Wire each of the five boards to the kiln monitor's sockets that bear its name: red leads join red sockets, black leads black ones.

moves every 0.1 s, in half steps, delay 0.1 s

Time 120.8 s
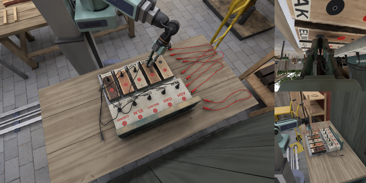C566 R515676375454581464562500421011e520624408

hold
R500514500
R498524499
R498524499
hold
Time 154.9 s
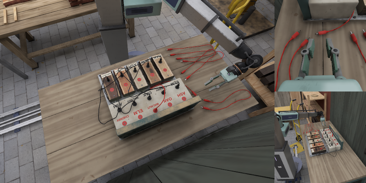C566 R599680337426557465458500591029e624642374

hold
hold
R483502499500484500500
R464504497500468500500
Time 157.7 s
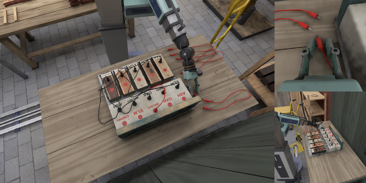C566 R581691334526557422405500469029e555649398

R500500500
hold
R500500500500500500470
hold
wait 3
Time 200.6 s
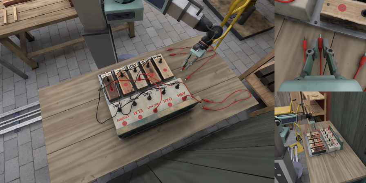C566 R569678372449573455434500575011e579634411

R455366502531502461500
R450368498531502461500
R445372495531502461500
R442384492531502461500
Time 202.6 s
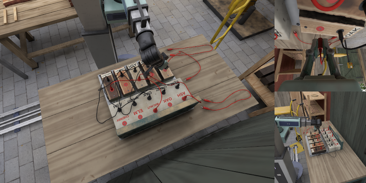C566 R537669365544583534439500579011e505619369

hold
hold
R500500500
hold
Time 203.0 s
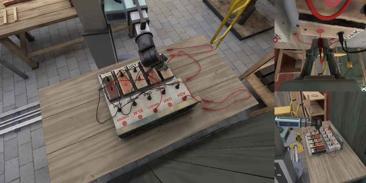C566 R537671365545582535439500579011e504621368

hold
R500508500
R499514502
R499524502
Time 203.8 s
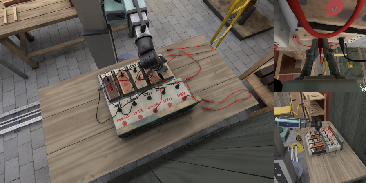C566 R536676365546582535439500579011e504624368

R500520500
R500508500
R500500500
R500498500
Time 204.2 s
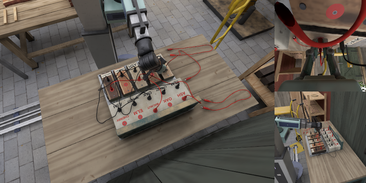C566 R536677365547581536439501579011e504626368

hold
hold
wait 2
R500498500500500500518
hold
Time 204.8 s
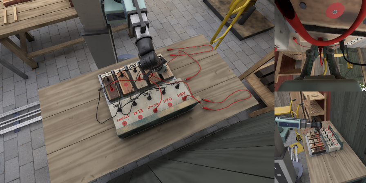C566 R537677365545582535439500579011e504626368

hold
hold
hold
hold
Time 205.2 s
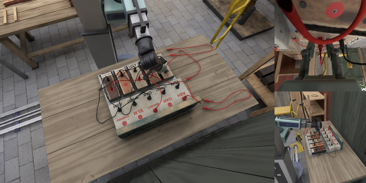C566 R536677365545582535439500579029e504625368

R498498499499500502500
R491480492496500505500
R480456484491502511500
R471428479485502522500
R469410478479504529500
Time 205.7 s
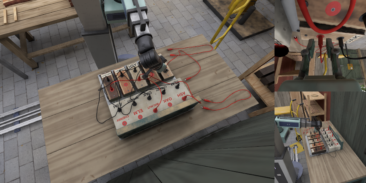C566 R535673363543584533439500579029e504623368

R483412486474504536500
R501424498471506539500
R523444516470506540500
R542462531472506541500
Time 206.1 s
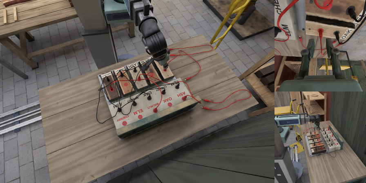C566 R532661361529593521440500580029e508607373

R556480548473506540500
R569494561473506540500
R578506573473506540500
R582514584473506540500
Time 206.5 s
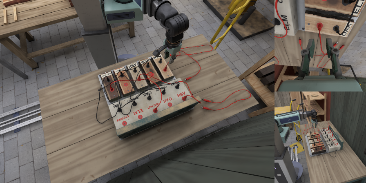C566 R541656369504600503444499583029e524600386

R583524595473506540500
R579530602473506540500
R574536609475506541500
R566540612476506540500
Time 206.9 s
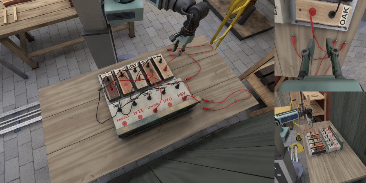C566 R554660384481598488446500584029e544604406

R558546616476508540500
R550552620476508540500
R541556618477508541500
R532558613479508542500
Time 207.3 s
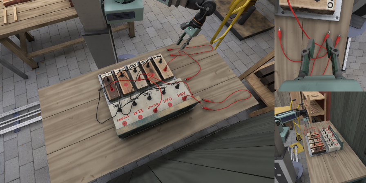C566 R563667403459588476450500587029e562613426

R523560603479508542500
R517558588479508542500
R511548563481508536500
R506534538487508528500
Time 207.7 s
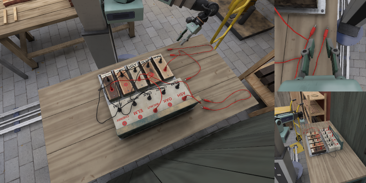C566 R567676418441575469453500588029e577628443

R502520520493506518500
hold
hold
R500502500500500500500
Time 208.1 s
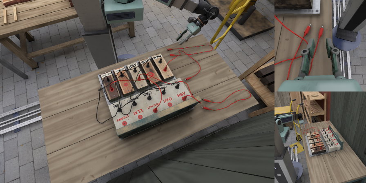C566 R567680423431564466456500590029e583636448

R500500500
hold
R489504494
R473510486
R456518478500498500500
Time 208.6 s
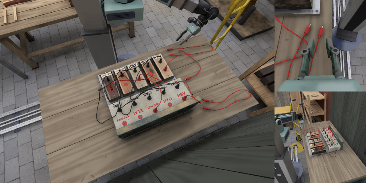C566 R567681422431564466456500590029e583637448

R448526476
R448536476
R455546479500498500500
R467546484
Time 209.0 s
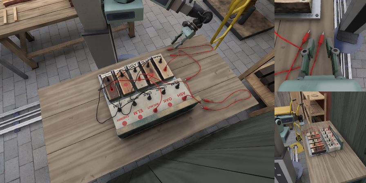C566 R559685419432564466455500589029e576640445

R479538488
R489524494
hold
R498506499
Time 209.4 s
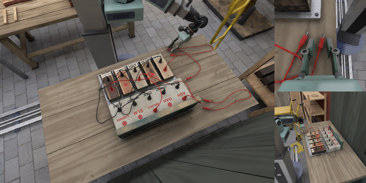C566 R555691417432564465455500589029e572645443

R500502500
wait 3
R500500500500500500470
hold
hold
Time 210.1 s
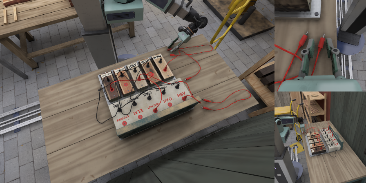C566 R555691417432564465455500589029e572645443

hold
hold
hold
R500496500
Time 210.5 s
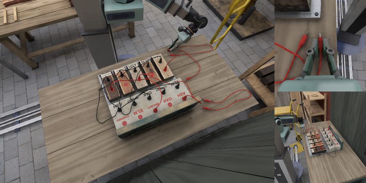C566 R555691417432564465455500589011e572645443

R498478496501500496500
R494452488505502491500
R488420470508504483500
R480398451511504480500
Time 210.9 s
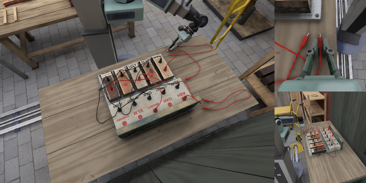C566 R555688416433566466455500589011e571642443

R473390435510504478500
R466390424510504478500
R462394416508504478500
R456398411508504478500
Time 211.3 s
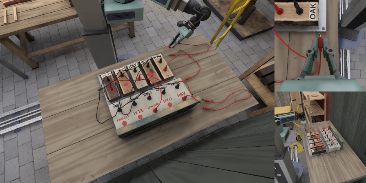C566 R552674409440575472457499590011e563624433

R452402407509504476500
R447406406509504476500
R441410404509504476500
R437416403509504476500
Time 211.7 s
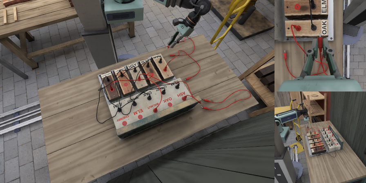C566 R545656393451584479460500592011e552607419

R430420402510504475500
R424424406510504472500
R417432408511504470500
R409438412509504469500
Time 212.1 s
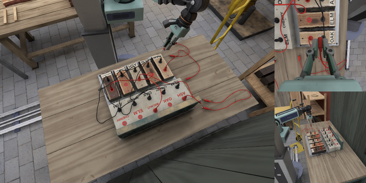C566 R534643377463592485462499593011e539593404

R401448413511504468500
R396456416512506466500
R389468421513506464500
R385478426513506462500
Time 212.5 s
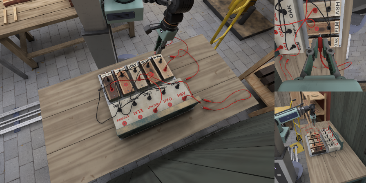C566 R522634364478597492464500593011e520583389

R381494430513506459500
R382510436512508456500
R386530444512508456500
R395548452514508454500
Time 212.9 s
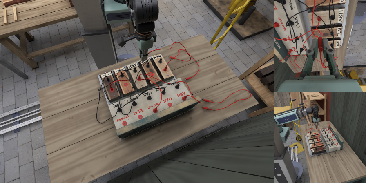C566 R503631352500600500467500594011e495581374

R408568462514508454500
R420582469512508453500
R435600476512508453500
R447612483512508453500
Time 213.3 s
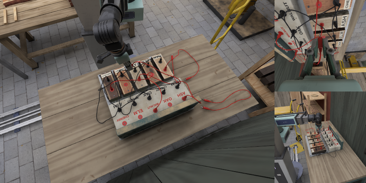C566 R486641344529595509472500596011e471590363

R459624487511508455500
R469628493509506456500
R480610497508506465500
R487584497506504474500
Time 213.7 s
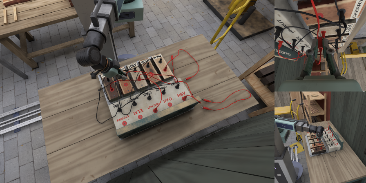C566 R478660341553584513476500597011e453611358

R493550499
hold
R500508500500500497500
hold
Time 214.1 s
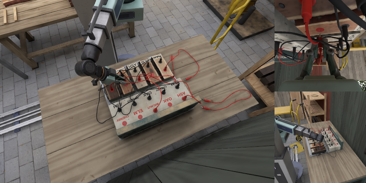C566 R476671341562577514478500597011e447623357

hold
hold
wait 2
R500506500
R499512502
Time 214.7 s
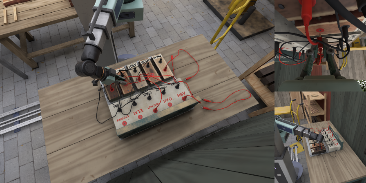C566 R477671341563576514478500597011e447624357

R499522502
R500526500
R500522500
hold
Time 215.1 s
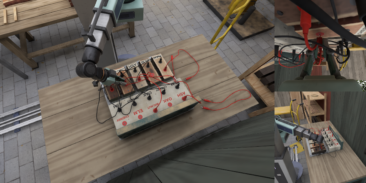C566 R476674341563576514478500597011e447626357

hold
hold
hold
R500518500
R500528500
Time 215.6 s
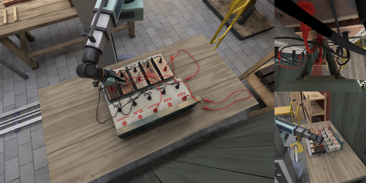C566 R476675341563576514478500597011e447627357

R500530500
R501524498
R501510498
R500500500
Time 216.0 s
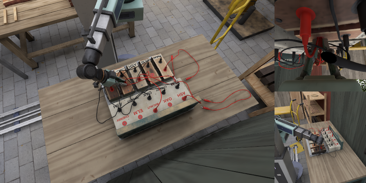C566 R476677341564575514478501597011e446629356

R500498500
hold
hold
hold
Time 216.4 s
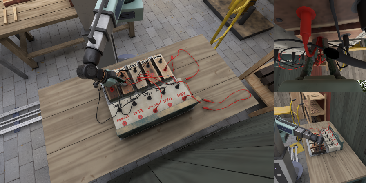C566 R476677341563576514478500597011e447629356

hold
R500498500500500500518
hold
hold
hold
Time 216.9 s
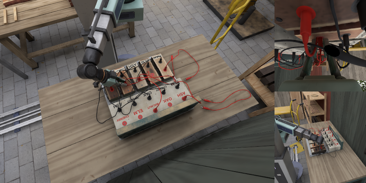C566 R476677341563576514478500597014e447628357

R498498499500500503500
R487480497499500507500
R474456494496498515500
R467424494494496526500
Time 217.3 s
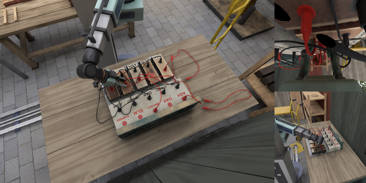C566 R476676341562577514478500597029e447627356

R470400496491492537500
R497392503491490544500
R531398512488488547500
R569414522487488548500
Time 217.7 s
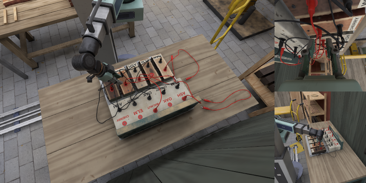C566 R472662340547587512474500597029e450611357

R600432532485486547500
R621450538486486543500
R630464543486486540500
R633476548487486536500
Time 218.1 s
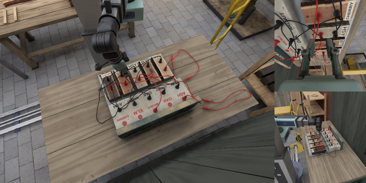C566 R482651344525596509468500595029e473596365

R635486552486486533500
R636494558486484530500
R633502561486484530500
R632508565486484530500
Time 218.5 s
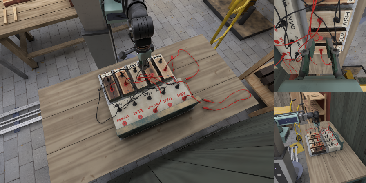C566 R506647353502600501460500592029e500593376

R629514570485484529500
R625520575485484529500
R619526578484484526500
R616532583484482526500
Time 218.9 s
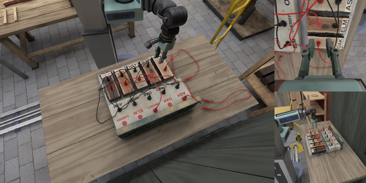C566 R525648362487599493453500588029e524595390

R612538585483482527500
R607542591482480526500
R600548596480480528500
R593552601480478528500
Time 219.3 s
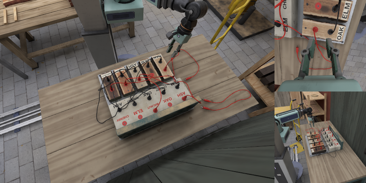C566 R543653376473595482444500583029e544602407

R585556605479478526500
R576562607476476527500
R567566608476474527500
R556568606473472527500
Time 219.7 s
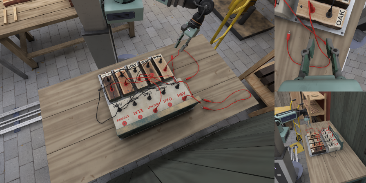C566 R558662392462586467435500576029e560613427

R546568599472472526500
R532564588469470526500
R522558572470470525500
R512546548474474520500
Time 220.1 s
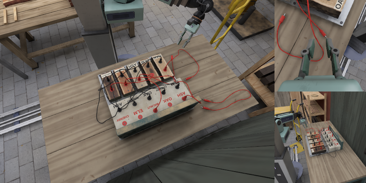C566 R567674411456571445422501563029e569628448

R507532529480478515500
R502518514488486508500
R501508506
R500502503499498502500
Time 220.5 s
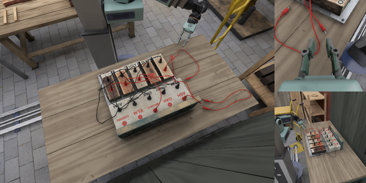C566 R569680417458558431415500552029e570638460

hold
R500500500
hold
R502498494500504500500
R508492483499512502500
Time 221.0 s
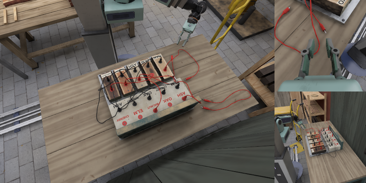C566 R569680417458558430414500551029e570639461

R521490461499522502500
R536496429499530502500
R549502404499536502500
R555506387499538502500
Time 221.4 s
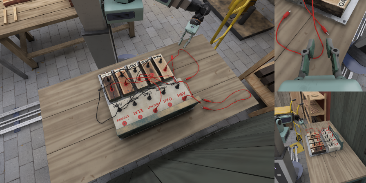C566 R571679412451557434420500559029e576639454

R554504382499540502500
R551498379499540502500
R548492380497542500500
R545488377498542499500
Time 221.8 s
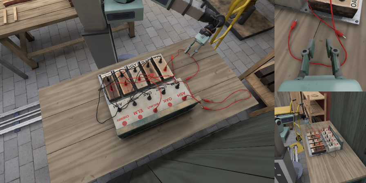C566 R580680394437556446435500576029e593641433

R545492377500542500500
R543496376501542498500
R538506392501538498500
R530512419500532497500
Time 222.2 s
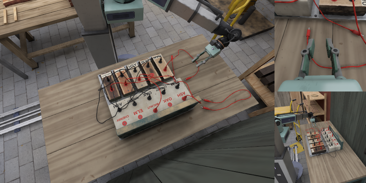C566 R588679375427557462454500589029e608640407

R517512450498524499500
R509508473
R503504490
hold
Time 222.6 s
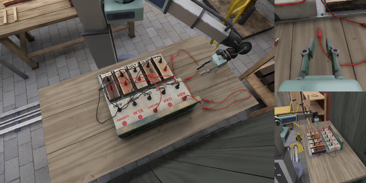C566 R592680364422557474469500595029e615642391

hold
R479506494500496500500
R462514487500490500500
R445524482500486500500
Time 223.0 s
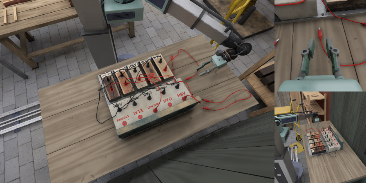C566 R592681363422557474469500595029e615642391

R444532480500486500500
R450540483500488500500
R457546486500490500500
R470542489500492500500
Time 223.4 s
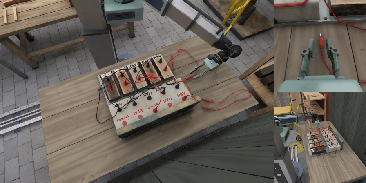C566 R582686360424557468462500592029e606646391

R482534493
hold
hold
hold
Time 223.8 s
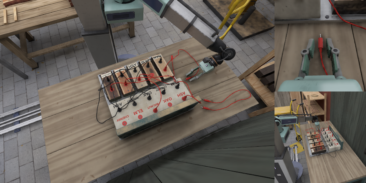C566 R579691359425557466459500591029e602651391

hold
R500500500500500500471
hold
hold
hold
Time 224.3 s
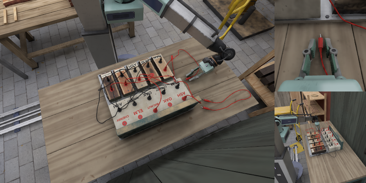C566 R579691359425557466459500591014e602651391

R500498500501500498500
R500486497503504493500
R498470493506510487500
R497448485509518476500
